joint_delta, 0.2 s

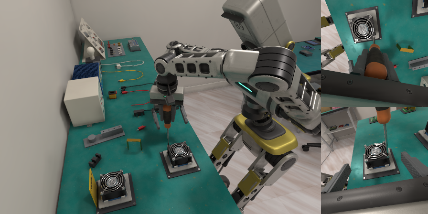R joints 87 68 -103 121 -33 29 -75, 382 -81 126, 11 92 -38, 99 -12 0, 110. L joints 134 2 -121 81 -40 76 120, 426 -22 217, 0 0 -100, 87 -50 0, 29. Torso joints 368. Base. Camera 649 517 694, -28 -76 -59, -93 37 -3

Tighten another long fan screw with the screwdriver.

R499499500499501500499500 L465520548506446523263471 B500500500
